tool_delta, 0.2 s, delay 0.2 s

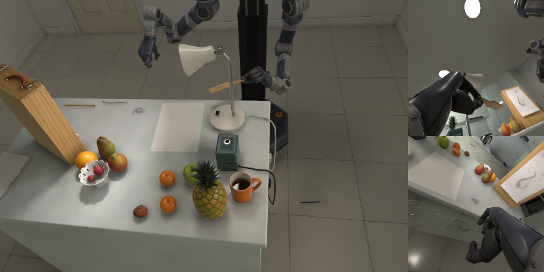R -374 945 1300, 0 100 0, -40 0 -92, 27, tips 16 18 107, 16 76 108, 6 43 74, -10 40 66, -21 39 60. L 61 967 1145, -93 -4 -36, -3 100 -2, 0, tips 15 -36 125, 17 -51 125, 6 -45 62, -10 -43 56, -22 -42 51. Camera 1955, -10 76 64, 99 13 0

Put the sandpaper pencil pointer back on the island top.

R500500500t500500500i500499500m500500500r500500500l500500500 L519535542496493500500t502486495i501510496m500500500r500500500l500500500
